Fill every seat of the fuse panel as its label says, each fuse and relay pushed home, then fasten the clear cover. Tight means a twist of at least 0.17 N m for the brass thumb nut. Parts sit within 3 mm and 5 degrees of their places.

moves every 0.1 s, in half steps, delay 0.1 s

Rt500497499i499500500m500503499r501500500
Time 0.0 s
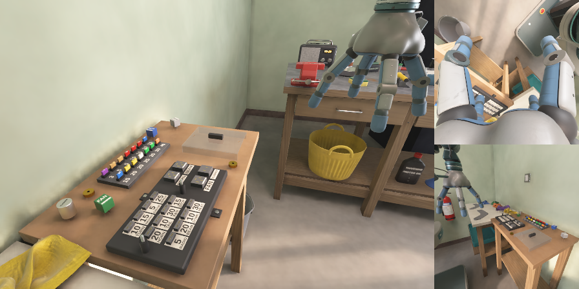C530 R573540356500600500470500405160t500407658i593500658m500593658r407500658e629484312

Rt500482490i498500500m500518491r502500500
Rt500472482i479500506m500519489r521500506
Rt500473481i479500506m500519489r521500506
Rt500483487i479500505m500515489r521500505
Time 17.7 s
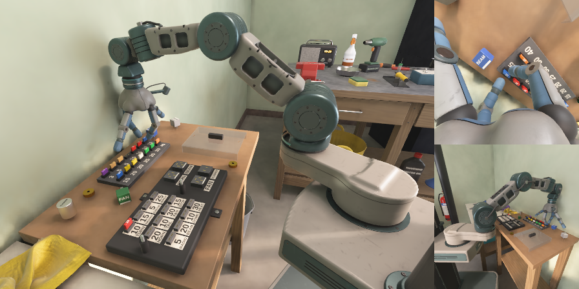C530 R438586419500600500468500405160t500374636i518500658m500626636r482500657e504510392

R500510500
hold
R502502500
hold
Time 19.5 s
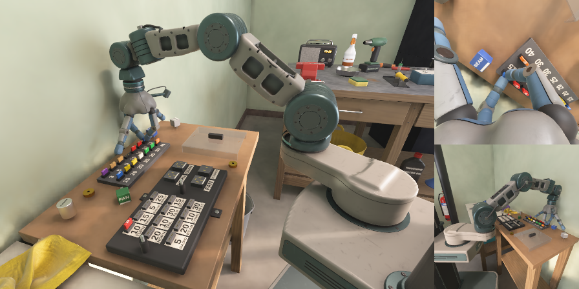C530 R439587419500600500468500405160t500374636i509500654m500626636r491500654e504511392

R512446448
R520454411
R524472382e540454451
R528488366
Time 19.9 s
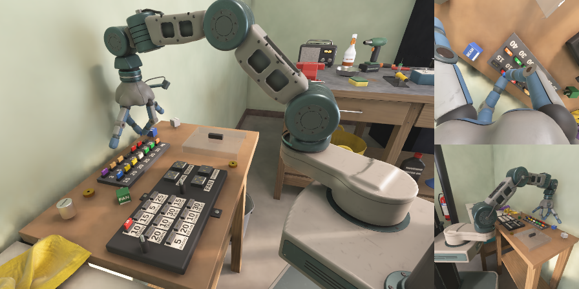C530 R441578409500600500467500405160t500374636i509500654m500626636r491500654e509503387

R530496363
R530500361
R528500362
R530500363
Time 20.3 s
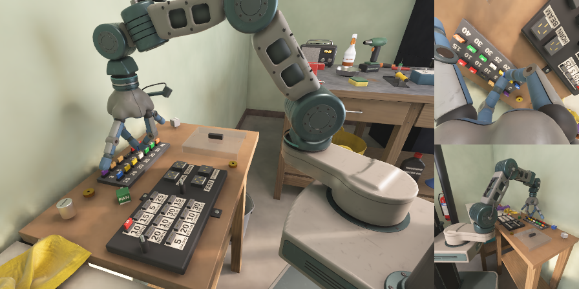C530 R447576381500600501467500405160t500374636i509500654m500626636r491500654e517495375

R530500363
R530504363
R527508370
R523520392
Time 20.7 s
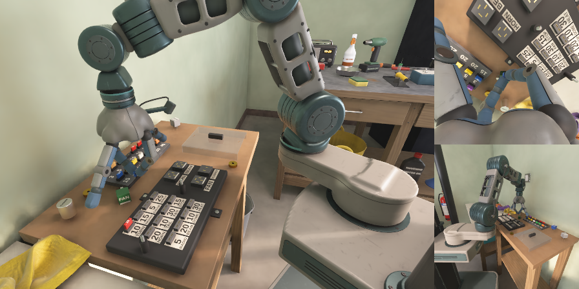C530 R453576352500600501467500405160t500374636i509500654m500626636r491500653e521491365

R517532421
R509530459
R502522486
hold
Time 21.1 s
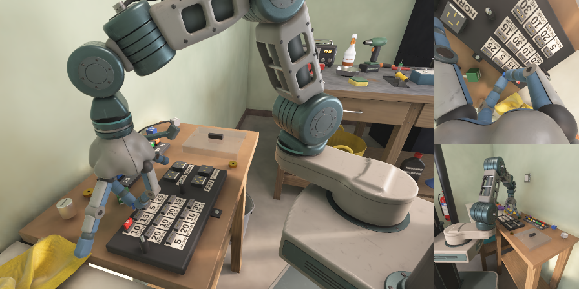C530 R457582335500600501467500405160t500374636i509500654m500626636r491500653e520491358

R500504502
hold
hold
R500502502500498500500
R500506502498498500500
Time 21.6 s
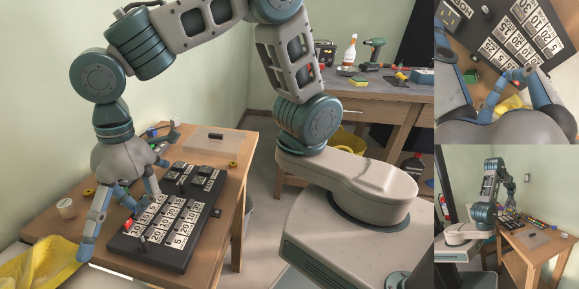C530 R457583335500600500468500405160t500374636i509500654m500626636r491500653e520491357

R500510500
R500512500
R500514500
R500518500
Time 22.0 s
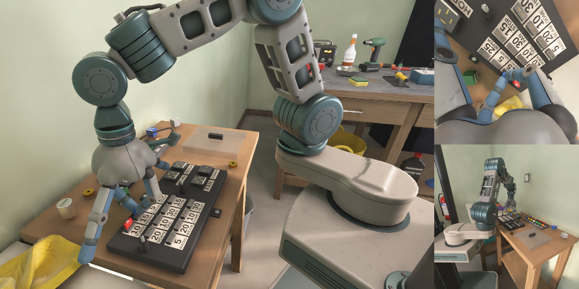C530 R457585335500600499468499405160t500374636i509500654m500626636r491500653e520492358

R500524500
R500526500
R500522502
R500518502
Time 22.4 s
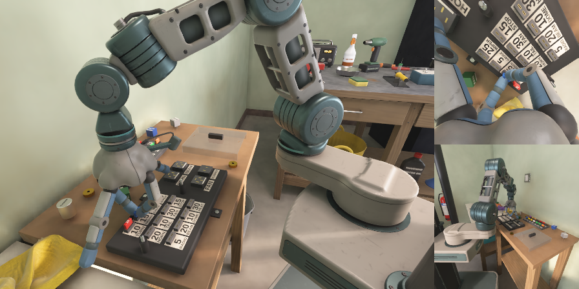C530 R457587335499600499468499405160t500374636i509500653m500626636r491500653e519492358

R500506500
R500496500
R500496500
hold
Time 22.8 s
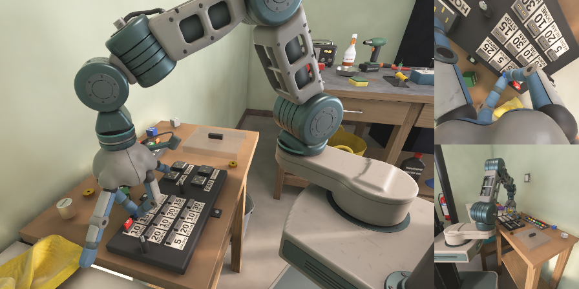C530 R457586335500600499468499405160t500374636i509500653m500626636r491500653e519492358

hold
Ri508500500r492500500
hold
Ri508500500r492500500
Ri510500502r490500502
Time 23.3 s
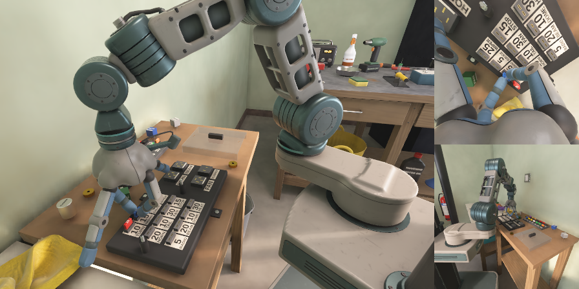C530 R457586335500600499468499405160t500374636i513500653m500626636r487500653e519492358

Ri504500503r496500503
Ri501500503r500500503
Ri497500502r503500502
Ri498500502r502500502
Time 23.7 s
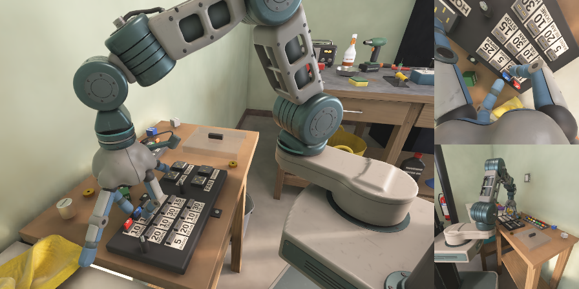C530 R457586335500600499468499405160t500374636i520500656m500626636r480500656e519492358

hold
Ri499500501
hold
hold
R500488502
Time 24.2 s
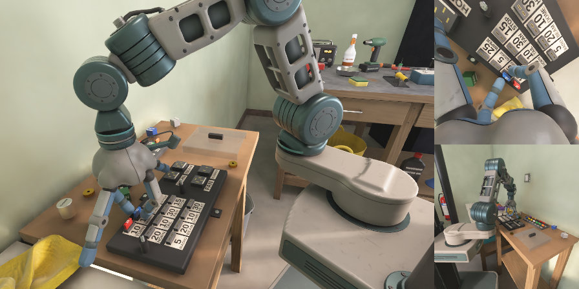C530 R457586335500600499468499405160t500374636i518500658m500626636r482500658e519492358

R498474504
R488454520
R473442540
R450450574
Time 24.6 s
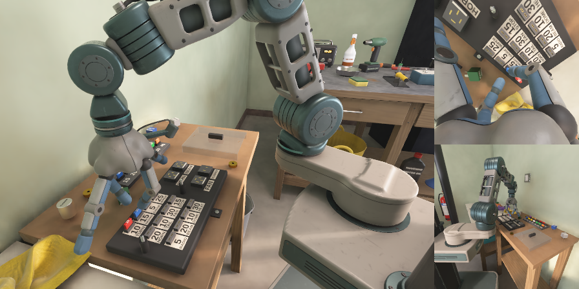C530 R455579338500600499468499405160t500374636i518500658m500626636r482500658e520491359

R433468601
R423488616502500500500
R423498618
R423506616
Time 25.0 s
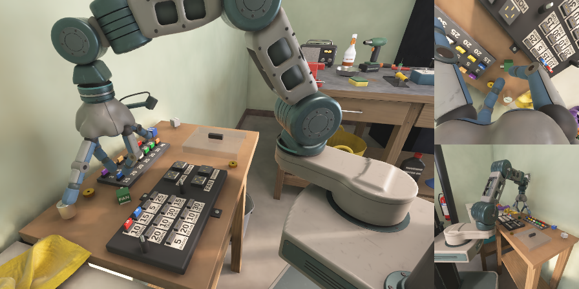C530 R441573358500600499469500405160t500374636i518500658m500626636r482500658e513494364

R427516612e432558540
R440532590
R459544563
R478538531
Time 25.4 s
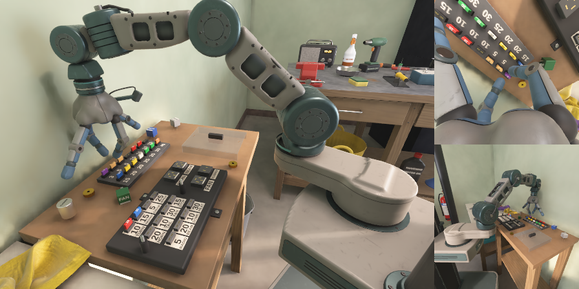C530 R428578379501600499469500405160t500374636i518500658m500626636r482500658e500505372

R491526509
R498512500
R500504498
hold
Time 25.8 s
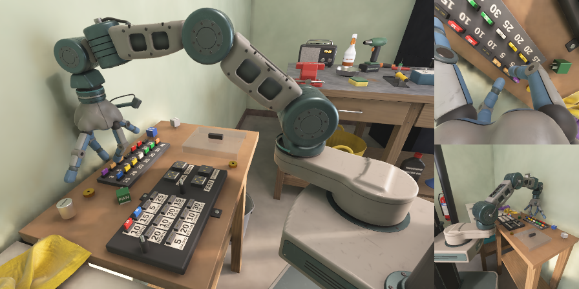C530 R426582382500600500469500405160t500374636i518500658m500626636r482500658e497509374

hold
hold
R500508500500502500500
R500516498
R502520498
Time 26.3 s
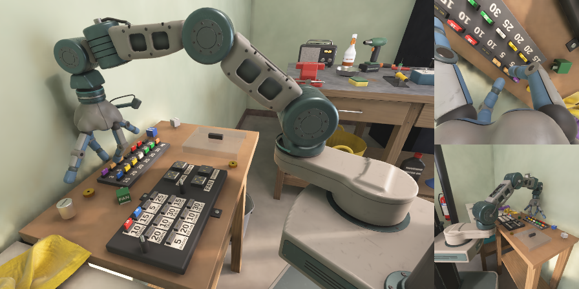C530 R426583382500600500468500405160t500374636i518500658m500626636r482500658e497509373

R502520500
R500516502
R500512500
R500506500
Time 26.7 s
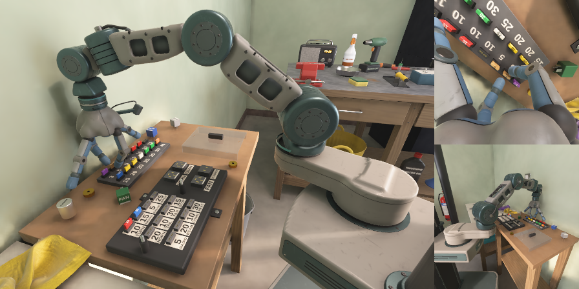C530 R426587382500600500468500405160t500374636i518500658m500626636r482500658e496510374

hold
hold
hold
Ri490500499r509500500
Ri482500491r518500491
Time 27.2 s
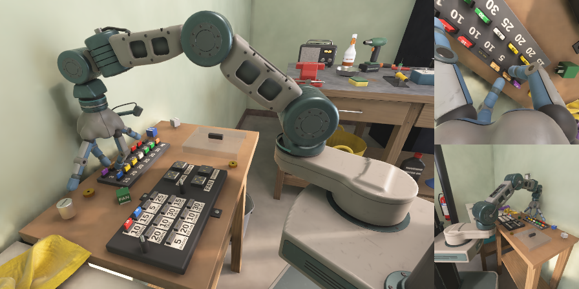C530 R426588382500600500468500405160t500374636i518500658m500626636r482500658e496510374

Ri482500490r518500490
Ri483500490r518500490
Ri483500489r517500489
Ri483500489
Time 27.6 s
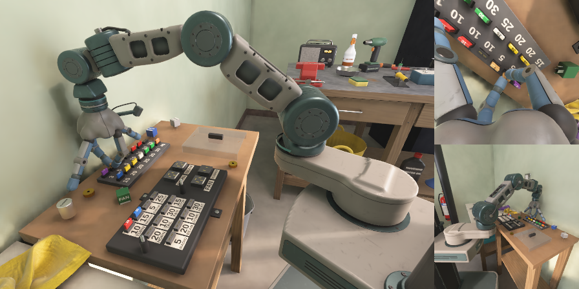C530 R426588382500600500468500405160t500374636i509500655m500626636r490500655e496510374

hold
hold
hold
R500488500
R504476498
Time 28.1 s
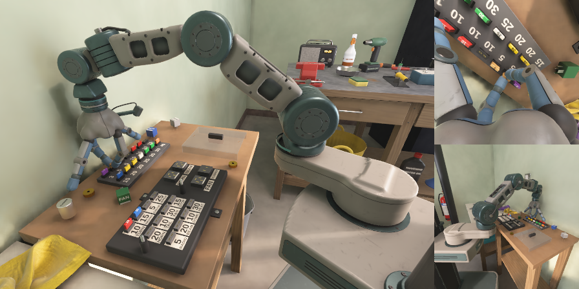C530 R426588382500600500468500405160t500374636i509500655m500626636r490500655e496510374

R516462482
R532458462
R553464435
R570478415
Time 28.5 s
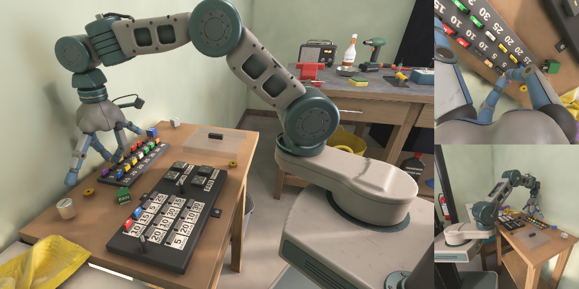C530 R430580376500600500468500405160t500374636i509500655m500626636r490500655e500505372

R579490406
R581496406
R582502408
R578506410
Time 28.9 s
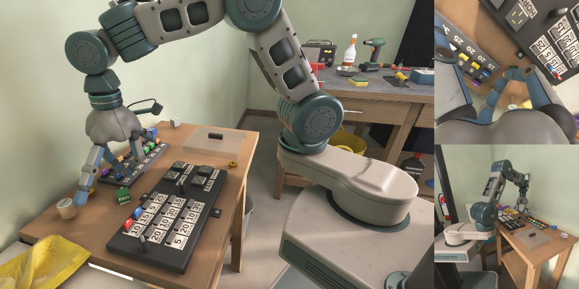C530 R446578357499600500468500405160t500374636i509500655m500626636r490500655e514495366

R565512424500498498500
R549518442
R526520469
R509518489
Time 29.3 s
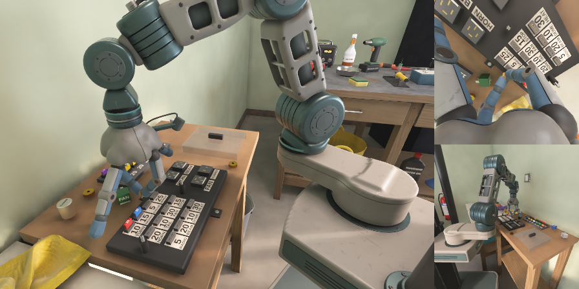C530 R459581343499600501468501405160t500374636i509500655m500626636r490500655e523490362

R500512498
hold
hold
hold
hold
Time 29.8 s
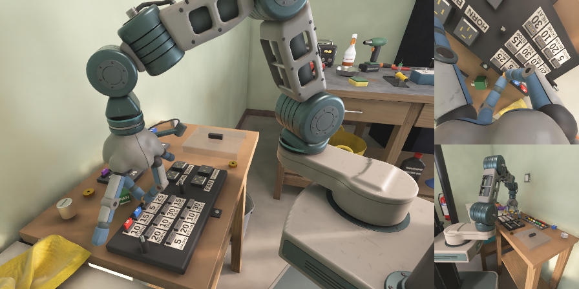C530 R459583342500600500468500405160t500374636i509500655m500626636r490500655e523490361

R500504502500500502500
R502506502501498506500
R502510502
R502512500
R500516500
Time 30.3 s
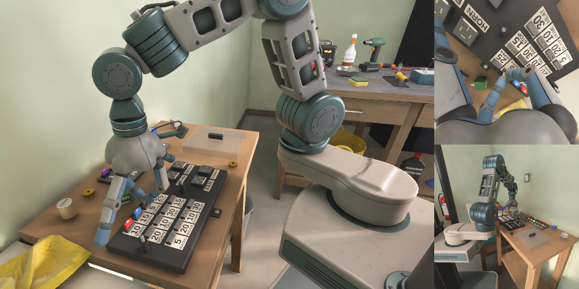C530 R459584342497600501469500405160t500374636i509500655m500626636r490500655e524490361

R500520500
R500524502
R500526502
R500520500
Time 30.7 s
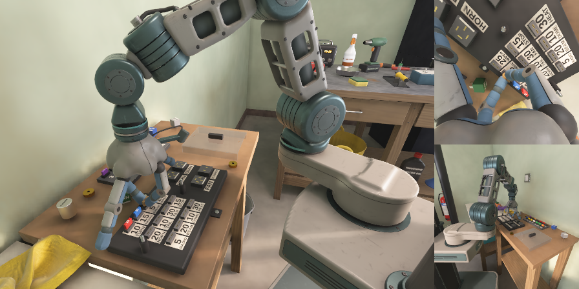C530 R459587342497600501469500405160t500374636i509500654m500626636r491500654e523490361

R500516500
R500506500
R500496502
R500496502
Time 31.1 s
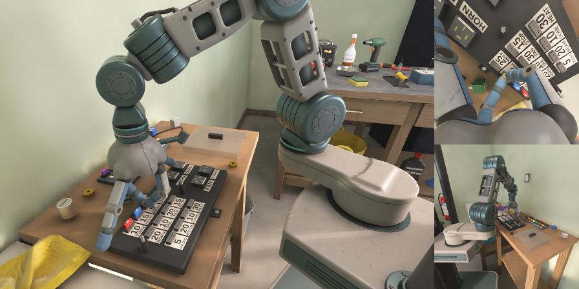C530 R459587342497600500469500405160t500374636i509500654m500626636r491500654e523490361

hold
R500498500
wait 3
Ri502500499r498500499
Ri508500500r492500500
Ri508500500r492500500
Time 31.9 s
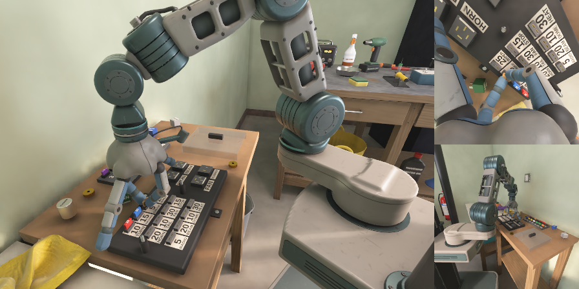C530 R459587342497600501469500405160t500374636i509500654m500626636r490500654e523490361

Ri508500500r492500500
Ri505500502r495500502
Ri502500502r499500502
Ri500500503r501500503
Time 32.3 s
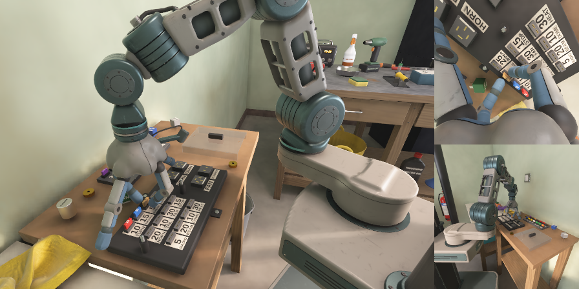C530 R459586342497600501469500405160t500374636i518500655m500626636r481500655e523490361

hold
Ri499500501
hold
hold
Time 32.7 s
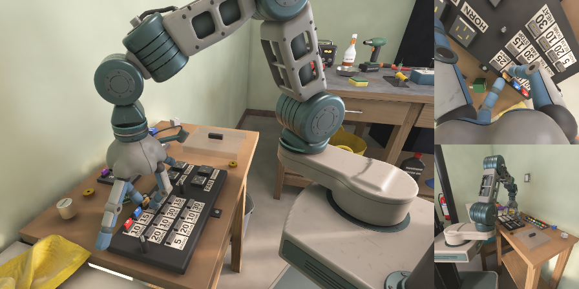C530 R459586342497600501469500405160t500374636i518500657m500626636r482500657e523490361

R500488500
R498474504
R493458523
R486452548
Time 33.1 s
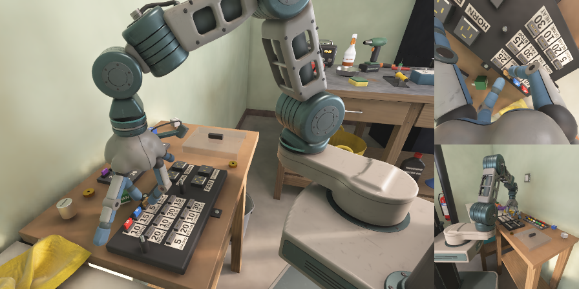C530 R459583343497600501470500405160t500374636i518500657m500626636r482500657e524490362

R474460582500502498500
R463476609
R458490622500500498500
R458498624500500498500e468528548
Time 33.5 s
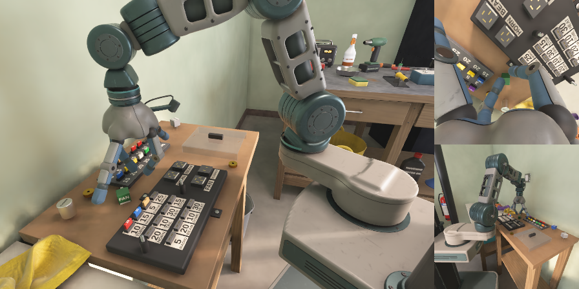C530 R453576361498600500469500405160t500374636i518500657m500626636r482500657e524490367

R458504624
R460510620500502498500
R467522597
R476532567
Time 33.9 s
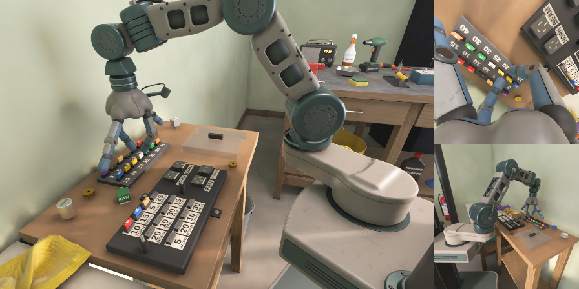C530 R444577386500600499468499405160t500374636i518500657m500626636r482500657e516496377

R488530536
R497522510
R500510500
hold
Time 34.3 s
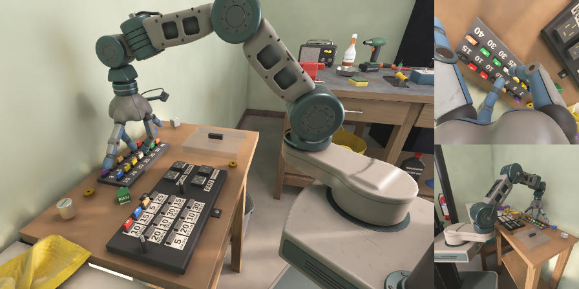C530 R442582393500600500468500405160t500374636i518500657m500626636r482500657e511501381

hold
R500508498
R500518498
R500522500
R500520500
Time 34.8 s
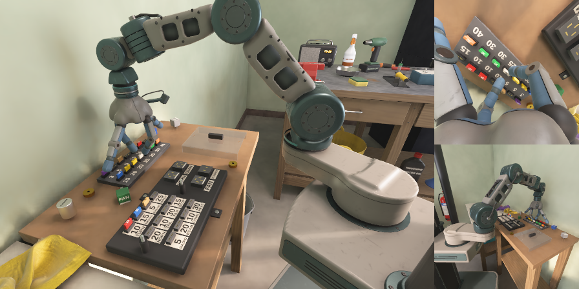C530 R442584393500600500468500405160t500374636i518500657m500626636r482500657e511501381

R500516500
R500512500
hold
hold
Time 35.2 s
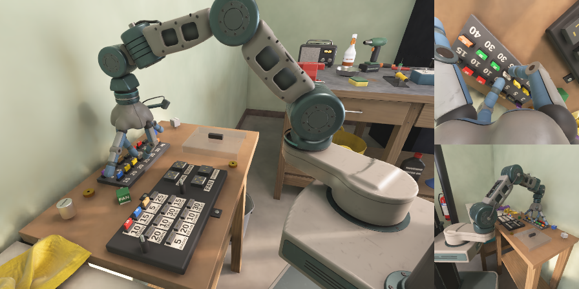C530 R442588393500600500468500405160t500374636i518500657m500626636r482500657e510502381

hold
Ri484500492r517500492
Ri482500491r518500491
Ri482500490r518500490
Ri483500489r517500489
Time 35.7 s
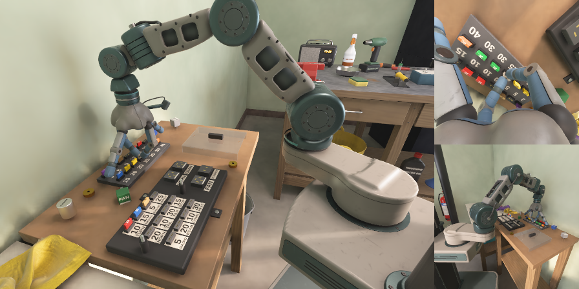C530 R442588393500600500468500405160t500374636i510500654m500626636r490500654e510502381

hold
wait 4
R500488500
R502476496
R508464481
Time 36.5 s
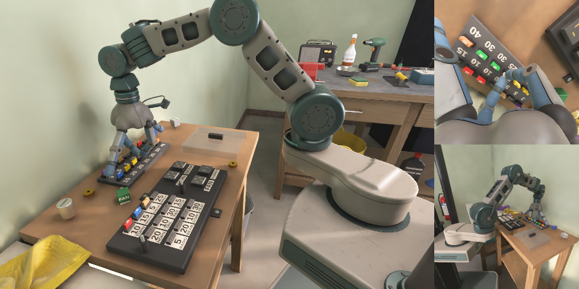C530 R442586393500600500468500405160t500374636i509500653m500626636r491500654e510502381

R517458460
R532466430
R541478408
R546490398
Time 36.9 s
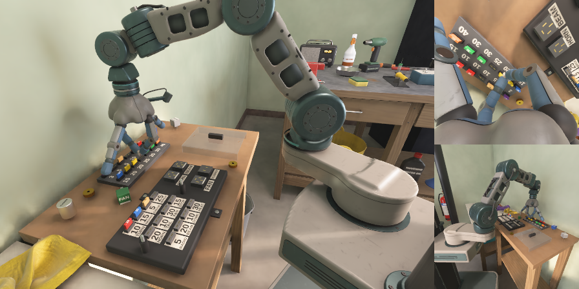C530 R447579382500600500468500405160t500374636i509500653m500626636r491500654e516497377

R546496396
R548500396
R544504398
R538512417500498498500
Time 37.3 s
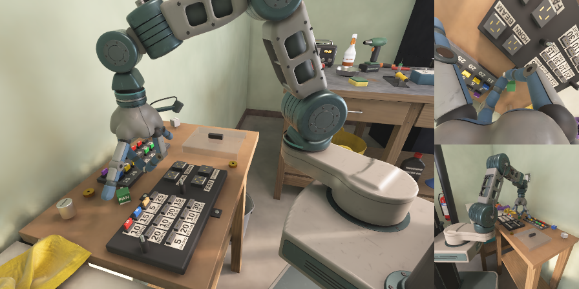C530 R457579361499600500468500405160t500374636i509500653m500626636r491500654e524491370

R527520438
R514522468
R505518489
R502510500
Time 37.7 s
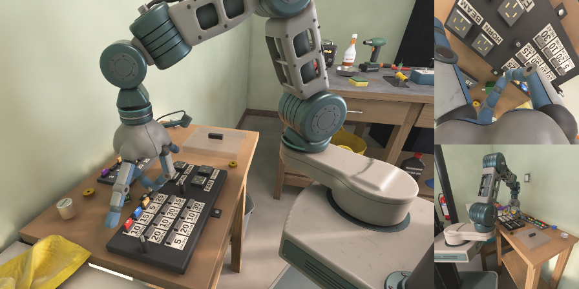C530 R462582350500600501469501405160t500374636i509500653m500626636r491500654e526489365

hold
hold
hold
R498502500500500502500
R500504500500500504500
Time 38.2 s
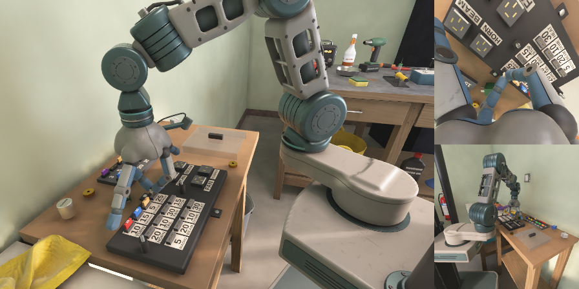C530 R462583350500600500469500405160t500374636i509500653m500626636r491500654e526489365

R500510500
R500512500
R500516500
R500518500
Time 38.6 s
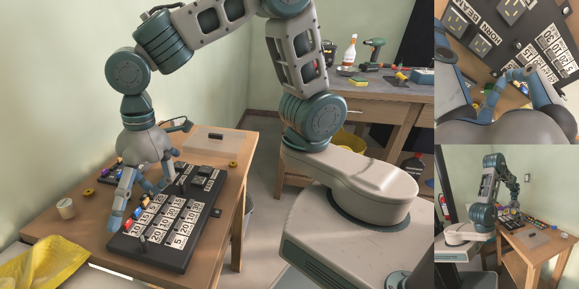C530 R462585350499600500469500405160t500374636i509500653m500626636r491500654e526489365

R500522502
R500526502
R500522500
R502516500
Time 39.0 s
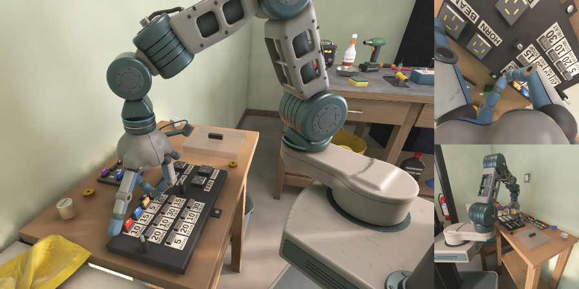C530 R462587350498600500469500405160t500374636i509500653m500626636r492500653e525490365

R500506500
R500496500
R500496500
hold
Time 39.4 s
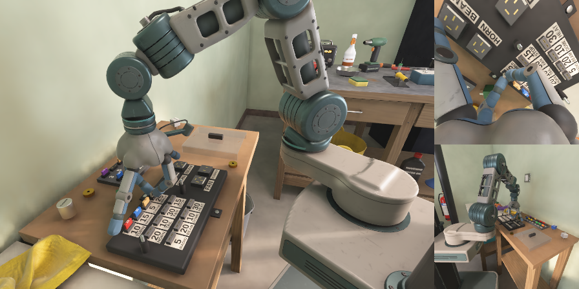C530 R462587350498600500469500405160t500374636i510500653m500626636r491500653e526490365

hold
R500498500i508500500r492500500
hold
Ri508500500r492500500
Ri510500502r490500502
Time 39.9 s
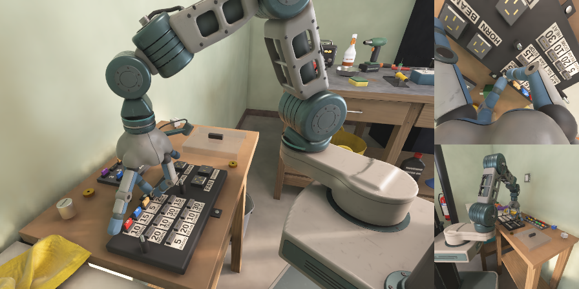C530 R462586350499600500469500405160t500374636i514500653m500626636r487500653e526490365

Ri504500503r496500503
Ri500500503r499500503
Ri497500502r502500502
Ri498500502r502500502
